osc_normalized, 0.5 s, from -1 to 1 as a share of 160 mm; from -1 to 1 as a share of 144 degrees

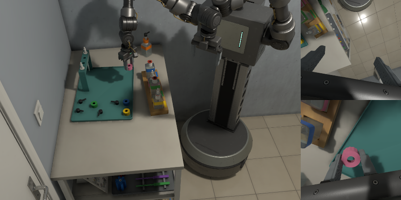R 404 -470 128, 1 -1 -100, 99 -17 1, 37. L 457 23 411, 0 0 -100, 0 100 0, 110. Base. Camera 1530 456 1289, -58 -40 -71, -54 84 -4

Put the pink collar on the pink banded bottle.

[-0.137, 0.728, 0.289, -0.001, 0.002, 0.294, 0.40, 0.000, 0.000, 0.000, 0.000, 0.000, 0.000, -1.00, 0.000, 0.000, 0.000]
